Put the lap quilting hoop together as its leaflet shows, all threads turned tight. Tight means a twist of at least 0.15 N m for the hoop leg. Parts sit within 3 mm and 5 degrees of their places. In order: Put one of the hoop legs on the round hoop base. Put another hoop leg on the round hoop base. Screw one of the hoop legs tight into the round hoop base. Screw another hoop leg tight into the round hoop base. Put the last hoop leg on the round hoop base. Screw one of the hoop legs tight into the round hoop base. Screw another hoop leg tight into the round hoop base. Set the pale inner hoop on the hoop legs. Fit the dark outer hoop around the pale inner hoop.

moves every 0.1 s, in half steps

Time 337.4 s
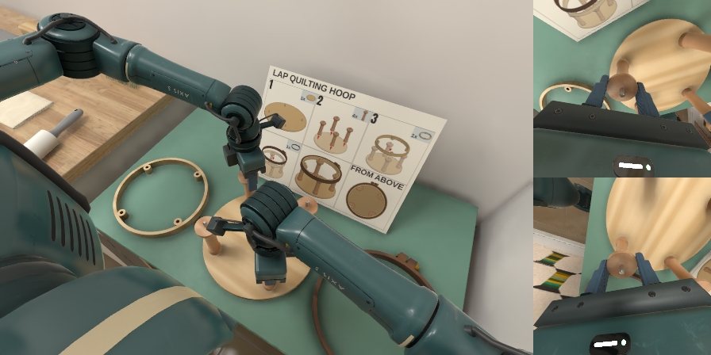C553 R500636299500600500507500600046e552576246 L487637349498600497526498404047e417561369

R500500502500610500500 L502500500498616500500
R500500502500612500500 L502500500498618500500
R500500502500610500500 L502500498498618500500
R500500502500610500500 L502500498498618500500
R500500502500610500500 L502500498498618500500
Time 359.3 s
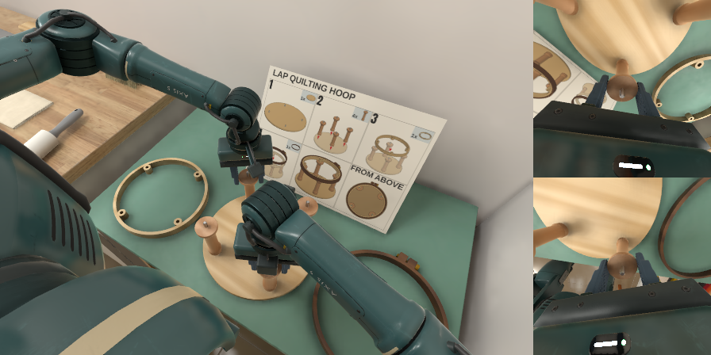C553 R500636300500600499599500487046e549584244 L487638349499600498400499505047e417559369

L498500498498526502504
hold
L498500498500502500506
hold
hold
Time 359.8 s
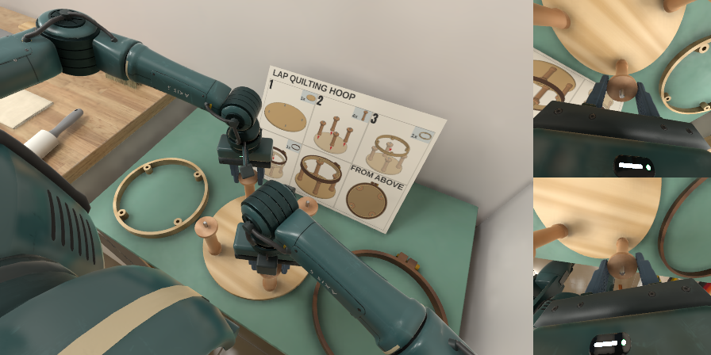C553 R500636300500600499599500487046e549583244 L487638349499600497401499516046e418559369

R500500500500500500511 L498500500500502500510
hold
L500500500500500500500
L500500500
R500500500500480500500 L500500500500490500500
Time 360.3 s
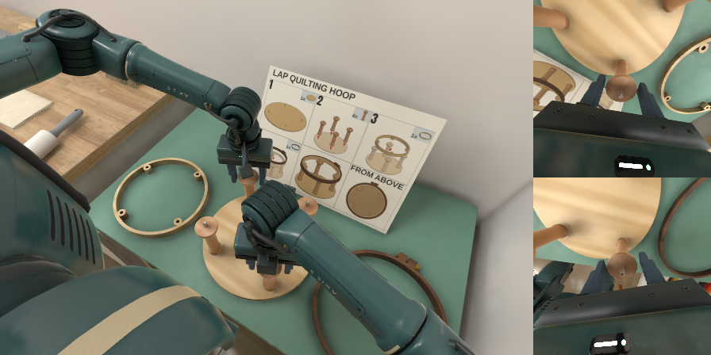C553 R500637300500600499599500489057e549583244 L487638349498600497401499515056e417559369

R500500498500442500500 L502500502500476500500
R500500498500416500500 L503500504500474500500
R500500498502410500500 L502500502
R500500498500408500500
R500500498500408500500
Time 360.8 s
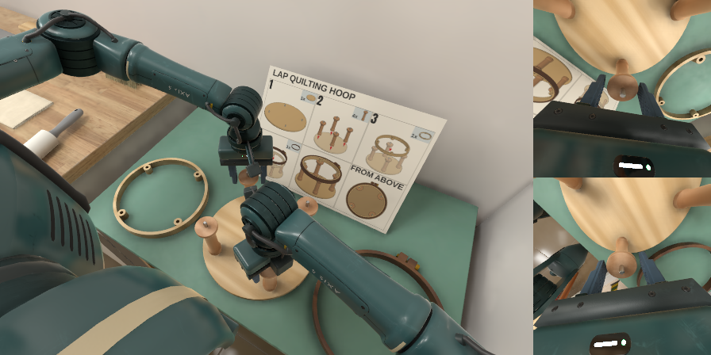C553 R500637299500600499578501563057e551580245 L487638349498600497400498502056e418559369

R498500500500430500500
R500500500500466500500
hold
hold
hold
R500500500500500500486 L500500500500500500486
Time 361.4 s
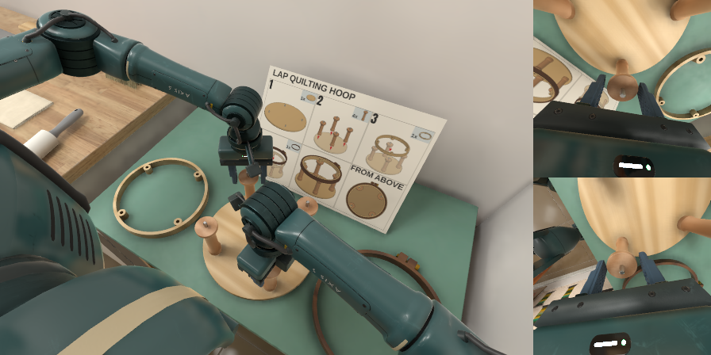C553 R500637299500600499561501580057e551579246 L487638349498600497400498502056e418559369

hold
hold
hold
R500500500500522500500 L500500500500508500500
R500500500500558500495 L500500500500522500495
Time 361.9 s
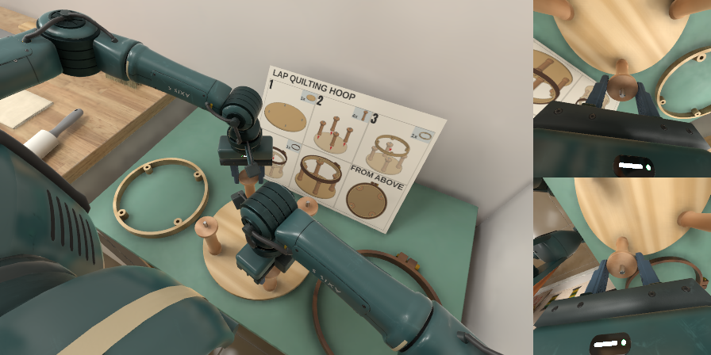C553 R500637299500600499570501572047e551579245 L487638349498600497400499506047e418559369

R500500500500584500500 L500500500500526500500
R502500502500594500500
R503500504500596500500e495510497
R505500503500596498500
R505500503502576498500
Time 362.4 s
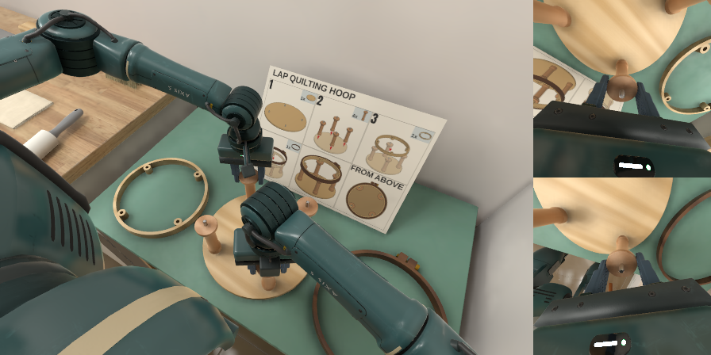C553 R499637299499600499600501497047e550583244 L487638349499600497401499515046e418559369

R505500503502538498500
R504500501500512498500 L498500498
hold
hold
R504500501500502498516 L498500498500504502516
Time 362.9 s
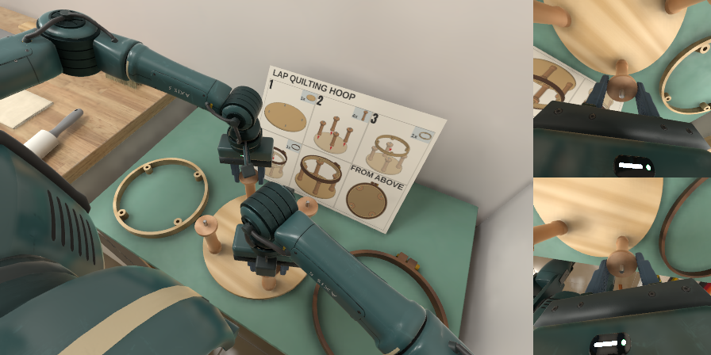C553 R499637299499600499599501488046e549583244 L488638349499600497401499515046e418559369

hold
L500500498500502500500
L500500500
R500486500 L500484500
R502458500 L498456500500498500500
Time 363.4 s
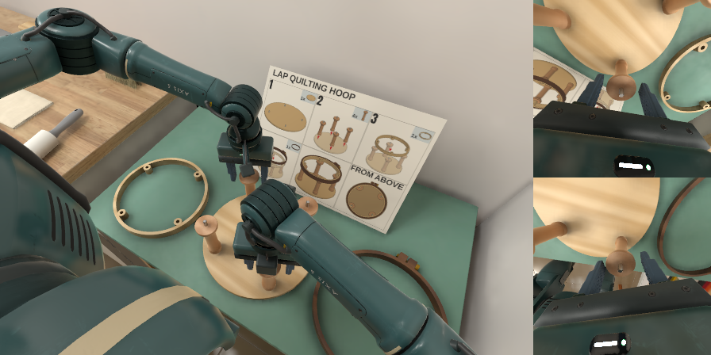C553 R500634299500600499599500487062e550583244 L487635349498600498401499516062e418559369

R523448506500516500500 L480442502498480500500
R561462519500544500500 L447446502494450499500
R587496529500564500500 L421472505491424498500
R600530534500572500500 L408506509489410498500e402496533
R606552535500576500500 L400530509489404498500e391506528
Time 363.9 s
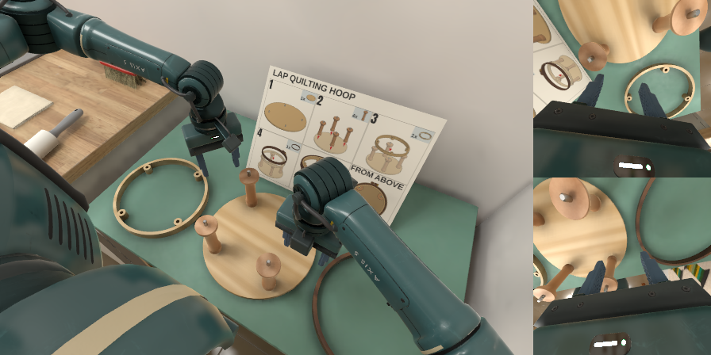C553 R520632306499600499581500441062e552577239 L469628351502600492410498456062e401553376

R606560533500576500500 L400536509491402496500
R606560533500576500500 L400536511493400493500
R604558533500574498500 L403532512494402491500
R591552530500564498500e494512521 L400536511496402491500
R570540524500550498500 L401534512498402490500
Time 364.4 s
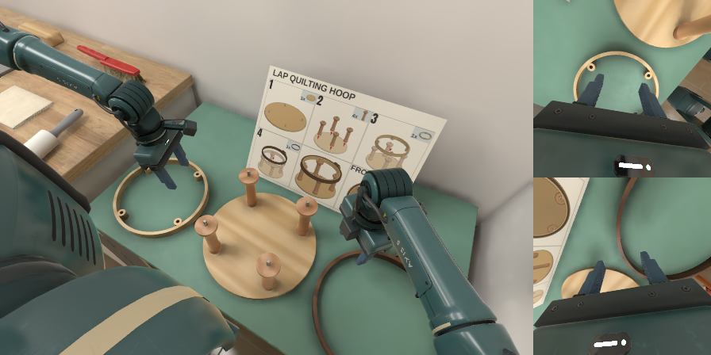C553 R547647314499600499527499404062e551581240 L442637354515599495482498402062e368558377

R543526514502532498500 L399534515498402490500
R518512507 L399534517500402490500
L397534515504402491500
R498500500 L397532515507402493500e411508449
R498500500500500500500 L395532518509402492500e426500451
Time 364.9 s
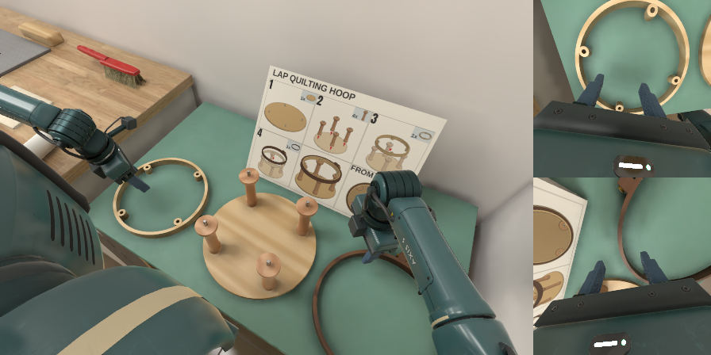C553 R550649316500600500517500402062e550582242 L414646358518597515568499427062e338563365

L395532518509404494500
R500500500 L407528515509416496500
L429520511508434499500
L457512508506460499500
L480506504502484500500
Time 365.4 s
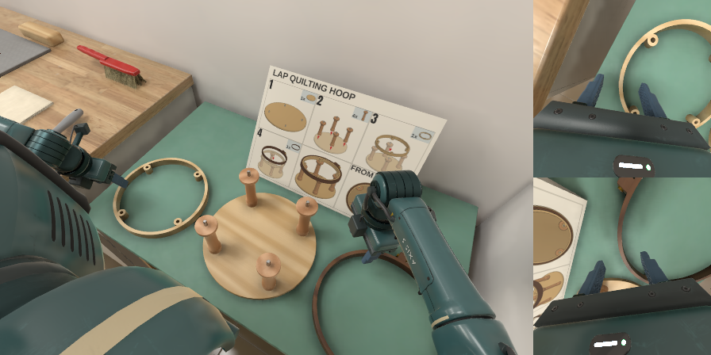C553 R550649316500600500517500401062e550582242 L395652361505595530598501479062e327563355

L496502501500496500500
hold
hold
R500522502500500500470 L503520504500500500470
R501542504 L506540509500498498500
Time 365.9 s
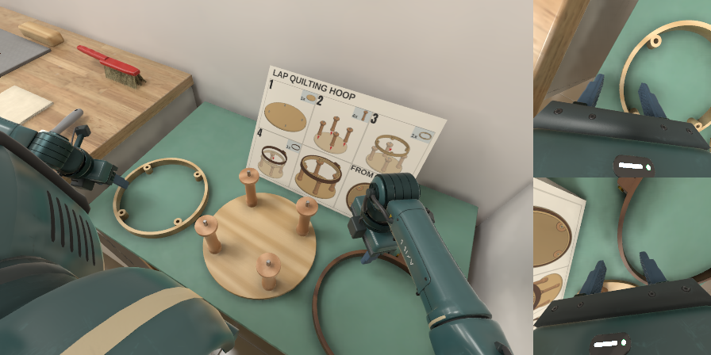C553 R550653316500600500517500401055e550583243 L395655362505595529598501480057e327564356

R500546502 L506544511
R502540502500500498500 L505538513
R500532500 L502530510
R500524500 L501522506
R500512500 L501510504
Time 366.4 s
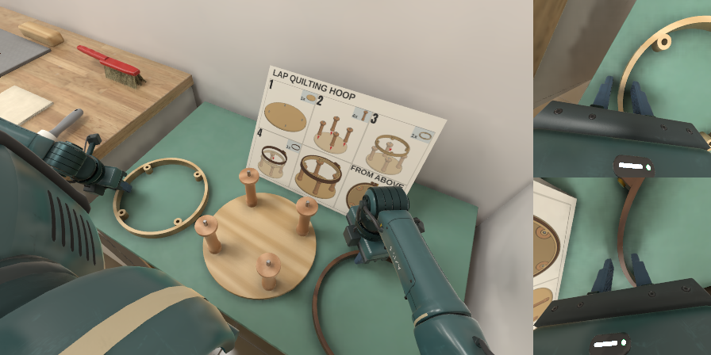C553 R551662316500600499517499401032e548587244 L396664364506595529598500481032e331568358

hold
hold
L500500500
R500500500500500500468 L500500500500500500468
hold
hold
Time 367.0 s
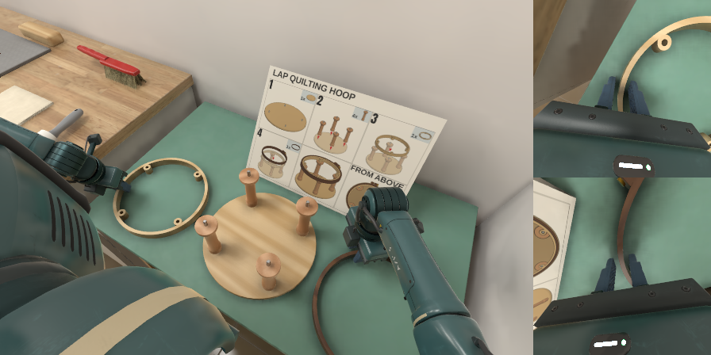C553 R551662316500600499517499401020e548587244 L396664365506595529598500481020e331568358

hold
hold
hold
hold
hold
L502474500
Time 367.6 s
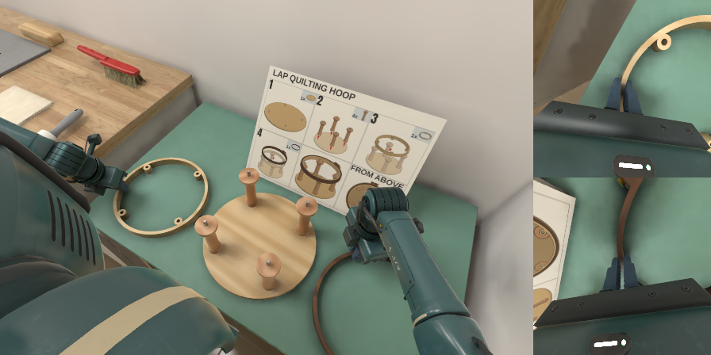C553 R551662316500600499517499401007e548587244 L396663364505596529598500481007e331568358

L506446501
L521424504500502498500e492468500
L536414508500506498500
L547410510500508500500
L552412508500510500500
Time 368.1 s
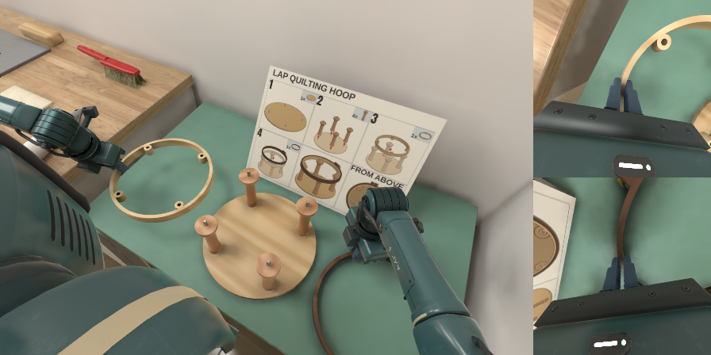C553 R550662316500600499517499401007e548587244 L404642366507595529597500475007e330562359

L555412510500510500500
L555414510500510498500
L560418507500510498500
L567422502500512500500e552480539
L576434492500512500500e569482544
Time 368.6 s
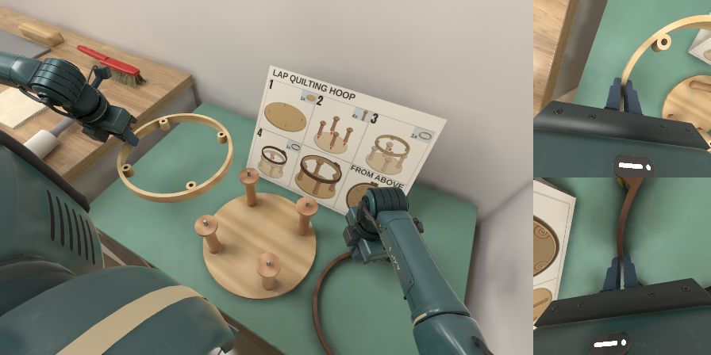C553 R551662316500600499517499401007e548587244 L421619368510596528593501464007e340557367

L584448480500512498500e581486544
L589468467500514498500e597496541
L592486458500514500500e605502537
L588506451500514500500e609510526
L586520447500514498500e607518515
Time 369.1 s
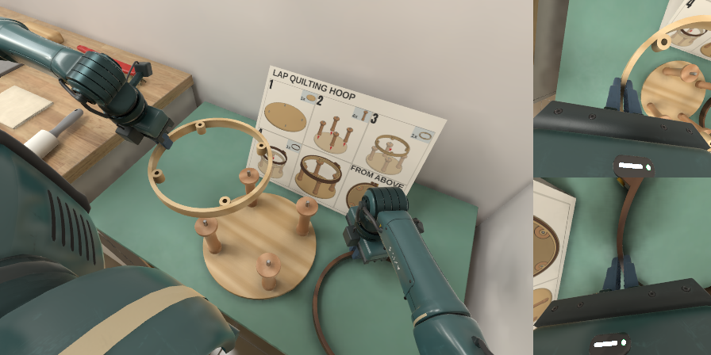C553 R551662316500600499517499401007e548587244 L445615357513596526588502453007e367556377

L583528446500512498500e601524508
L579532444500510498500e599528498
L576530447500510498500e592524491
L568528451500512498500e583522485
L552522462500508498500e562518484
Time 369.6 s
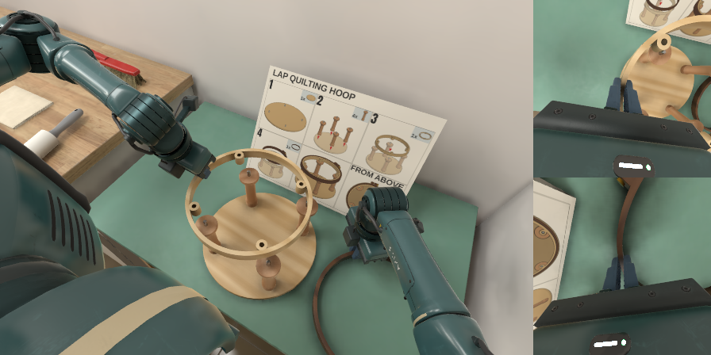C553 R551662316500600499517499401007e548587244 L465623343515596525583501444007e395563376

L536514473500506498500
L518506486
hold
L500500500
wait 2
L498508502
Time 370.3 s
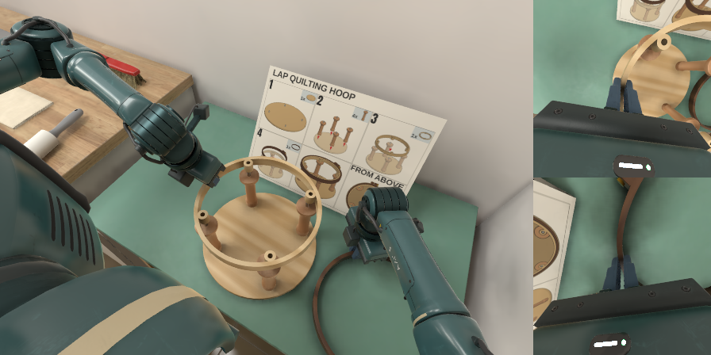C553 R551662316500600499517499401007e548587244 L468624341516596525582501443007e400565375

L497516505498502498500
L497516505
L498514502
L502514500500500498500
L500514500
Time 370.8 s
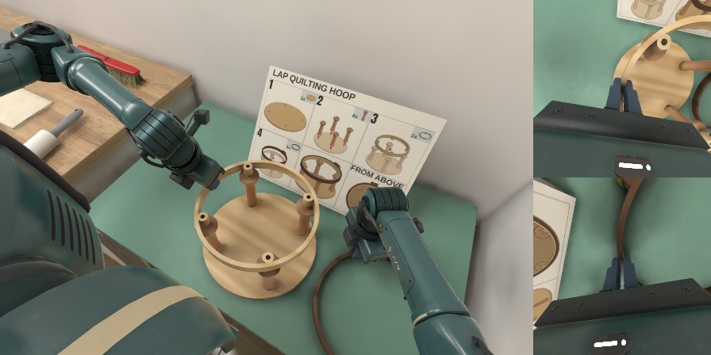C553 R551662316500600499517499401007e548587244 L468628341517596524582500442007e399567375

L500514500
L500512500
L500508500
L500502500
hold
hold
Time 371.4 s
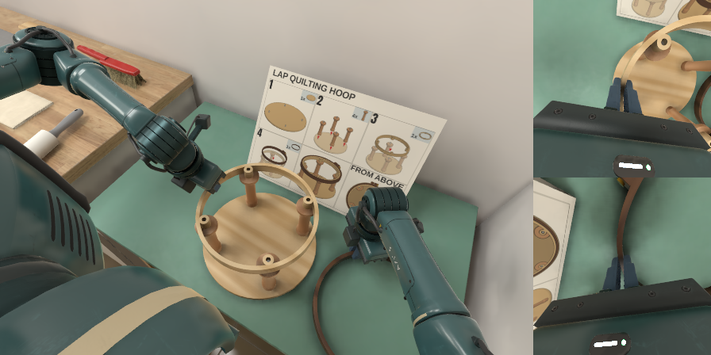C553 R551662316500600499517499401007e548587244 L468631341518596524582500442007e398568375

R500472500 L500500500500500500540
R497444496 L500496500500500500540
R493420487 L498478500500500500540
R487406476 L493456505500500500540
R482400471 L470448522500500500536
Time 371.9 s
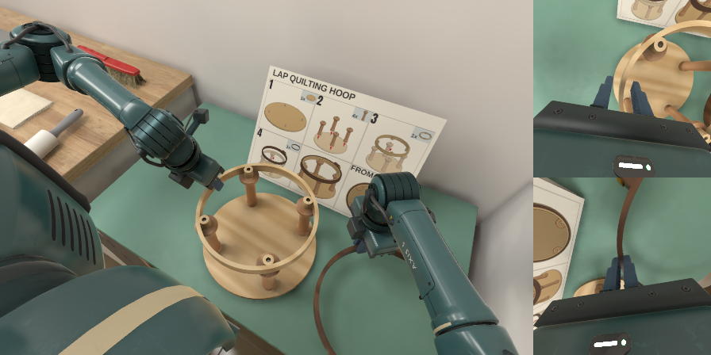C553 R549646314501600500517500401007e551580239 L467626342517596524581500442037e398566375

R480402467498498500500 L443452541498498500500
R474402470 L423468557498498502500e401468516
R469406477498498500500 L414484563498498502500e387474507
R456414494500496502500 L410492564496498503500e377478497
R439426513500496502500 L410492564
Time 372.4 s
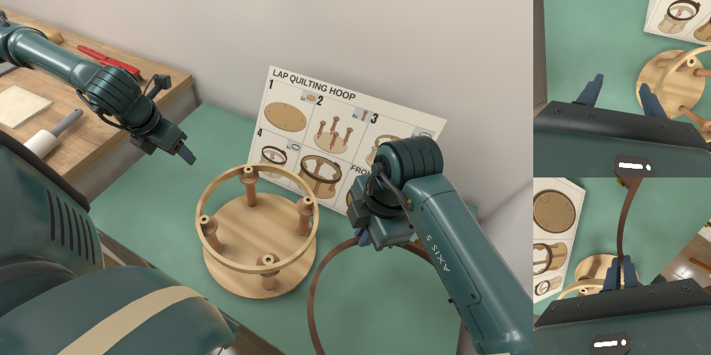C553 R541620308500600500519500402007e553571234 L447618357516596522582500443064e370558378

R427446536498496500500 L414492563498498502500
R422470553498496500500 L420494560498498502500
R423490565500494500500e495508594 L436494549
R426502571e493492595 L455496533498500502500
R426508573500496500500e485494596 L479498516
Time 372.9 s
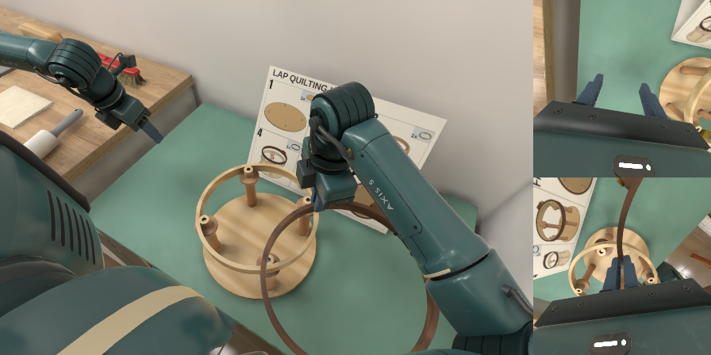C553 R520613322500600500522500403007e552573256 L428617371515597521583499444064e345555370

R426510573500496500500e473506597 L493500505
R428510570500496500500e469500593
R428510570500494500500e466492590
R426510573e457496587
R426510573502496500500
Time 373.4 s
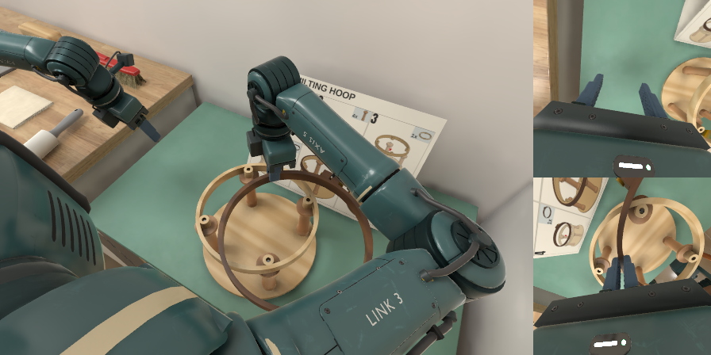C553 R500616342500600500526500404007e543573282 L427617371514597521583500444064e345555370

R429510568502496500500
R434508563500496502500
R450506550
R468504535500498500500
R485502515
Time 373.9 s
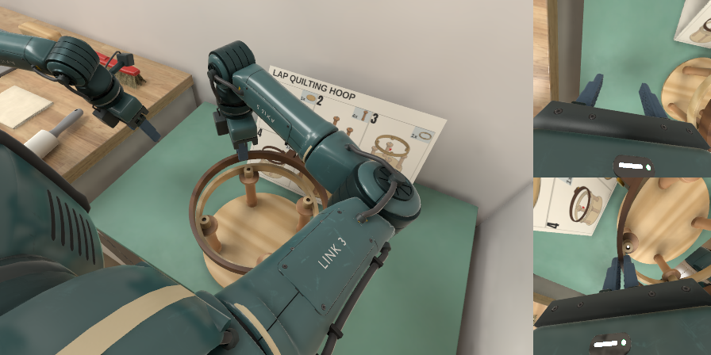C553 R485618357499600501529501404007e530573298 L427617371514597521583500444064e345555370

R494500503
hold
hold
R502500500504500499500
R502502498506500501500
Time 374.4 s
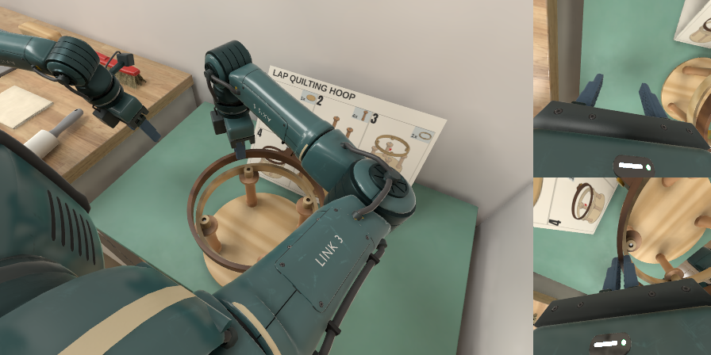C553 R484618358500600503530503404007e530573298 L427617371514597521583500444064e345555370

R502506498
R500508498
R498508502
R499506504500500500500
R499506504
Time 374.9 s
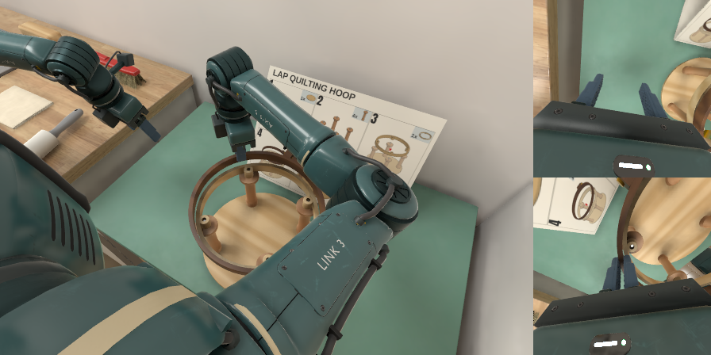C553 R484620358499600504529505405007e530575297 L427617371514597521583500444064e345555370

R499506504
R499508504
R499512504
R500514502500500498500
R500516502
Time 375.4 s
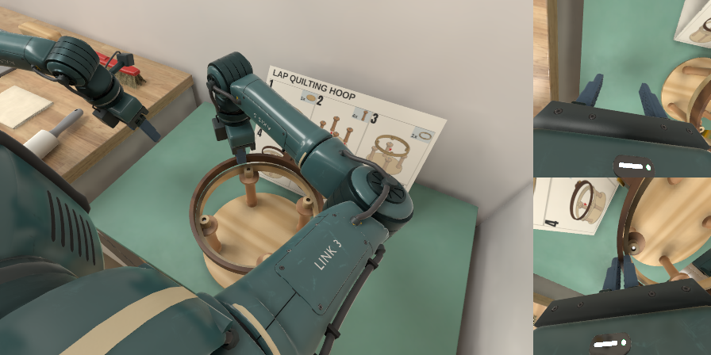C553 R484623358499600503529503404007e529576297 L427617371514597521583500444064e345555370

R500518500500500500500
R500518500498500500500
hold
R500504500
hold
hold
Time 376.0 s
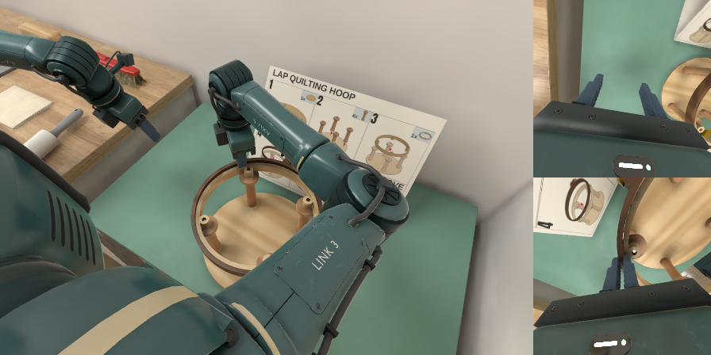C553 R484627358499600503529503404007e528577297 L427617371514597521583500444064e345555370

R500500500502500500540
R500500500502500500540
R500500498500500500540
R502500498498500500540
R502502500500500500534
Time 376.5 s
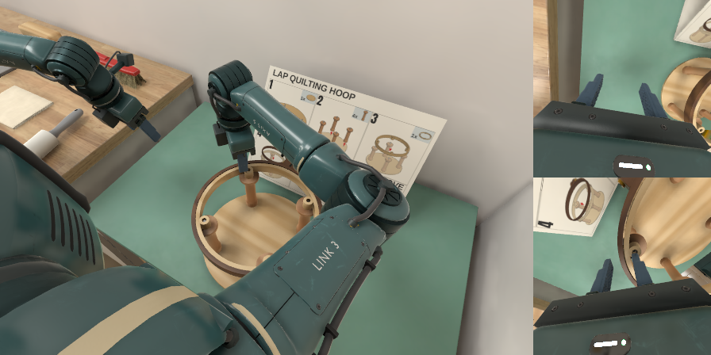C553 R484627358499600503529503404038e529577297 L427617371514597521583500444064e345555370

hold
hold
R500502498
R500498498
R504476497
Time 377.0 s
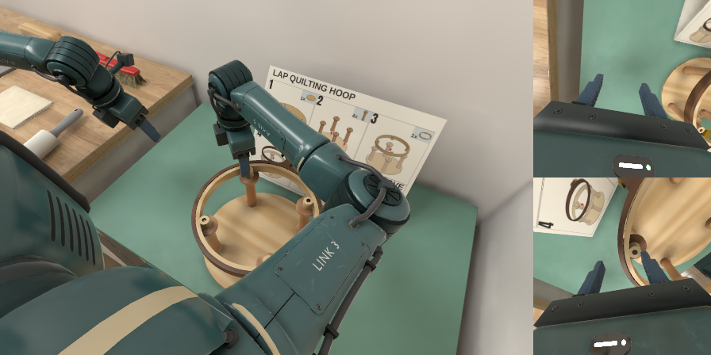C553 R484626358500600503529503404064e529577297 L427617371514597521583500444064e345555370

R513452495500498500500
R545450479501492496500
R580462463502486489500
R603482452502482487500
R609494451504480487500
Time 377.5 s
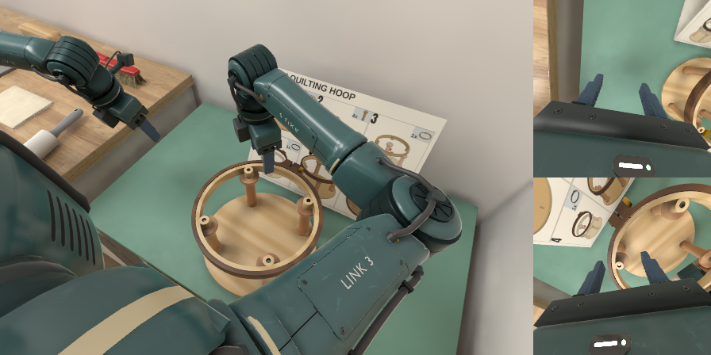C553 R500616351505600505538503408064e539571288 L427617371514597521583500444064e345555370

R609500451504480487500
R609502449504480487500
R609502449504482489500
R609500451506482489500
R611500451506480487500
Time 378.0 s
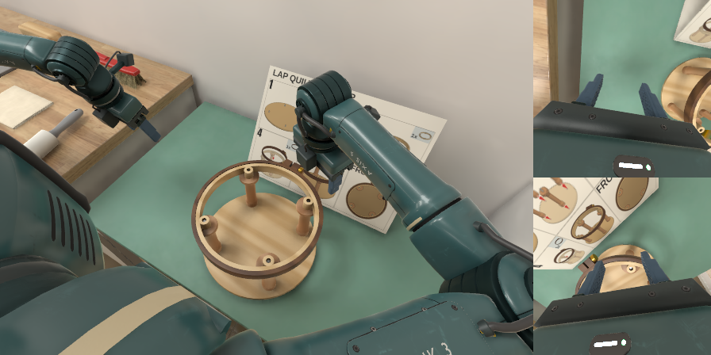C553 R530616338515598512555502417064e553567263 L427617371515597521583500444064e345555370

R609500451506480489500
R607500452506480489500
R601500455506482489500
R581500465506486491500
R558500475505490493500
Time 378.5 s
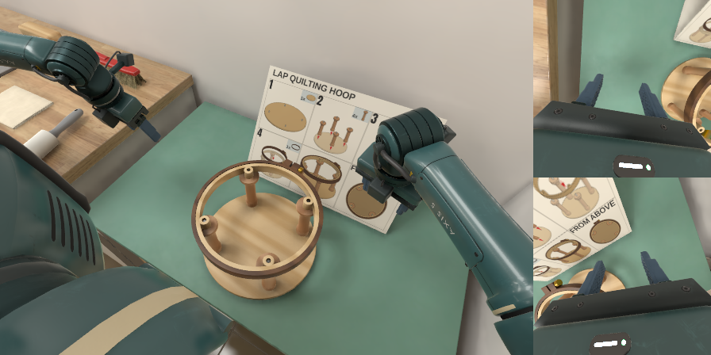C553 R557616325522595521569500427064e556562240 L427617371514597521583500444064e345555370

R530500486
hold
R500500500500500500500
hold
hold
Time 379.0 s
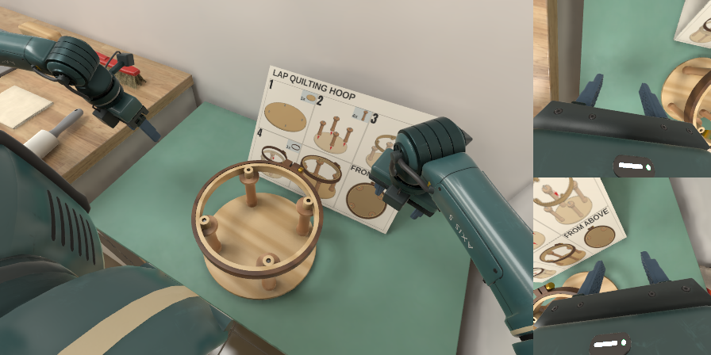C553 R561616323523595522570500429064e556562237 L427617371514597521583500444064e345555370

hold
hold
hold
hold
hold
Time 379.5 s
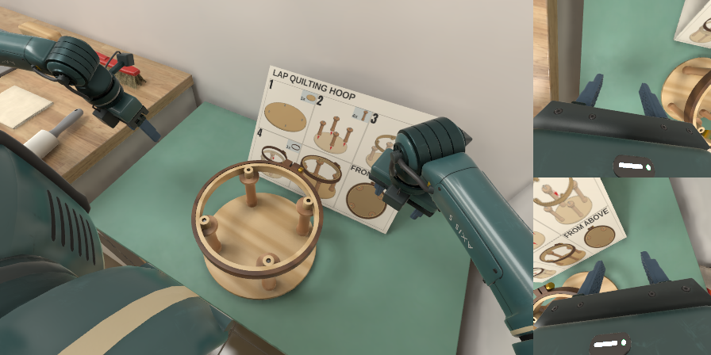C553 R561616323523595522570500429064e556562237 L427617371514597521583500444064e345555370

done
